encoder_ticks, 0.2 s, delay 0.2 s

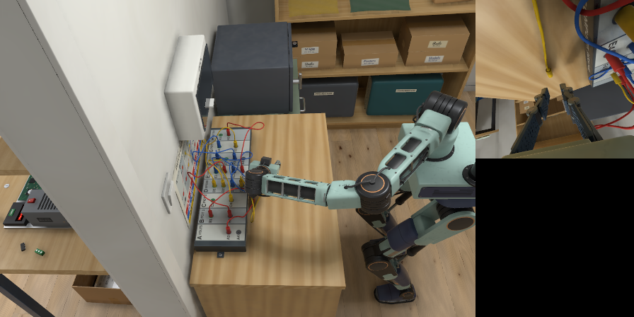R joints -54 96 -80 74 -141 -76 96, 557 -37 829, -16 -78 -61, 97 -23 5, 28. Torso joints 333. Base. Camera 506 942 2005, 12 -65 -75, -99 -7 -10
1433,3135,1133,2892,446,1183,3145,28,333,0,0,2048

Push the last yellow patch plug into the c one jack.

1451,3166,1141,2843,434,1156,3162,28,333,0,0,2048
